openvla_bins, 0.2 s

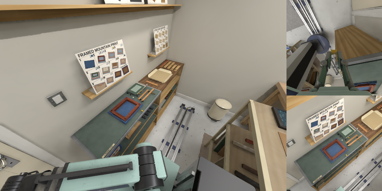R -453 498 550, 14 66 74, -64 -51 57, 17. Base. Head -56 42. Camera 841, 0 -74 -67

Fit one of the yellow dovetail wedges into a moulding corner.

133 109 145 117 154 130 0 128 128 128 128 128
